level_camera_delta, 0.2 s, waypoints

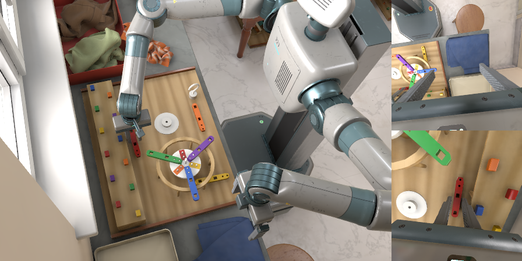R -134 1411 688, 0 100 1, -95 0 -31, 29. L 219 1098 312, 0 100 0, 29 0 -96, 128. Base. Camera 1465, 7 89 46, 100 -7 0

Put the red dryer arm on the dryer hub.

R500521501499499500500 L500500500500500500500 B500500500
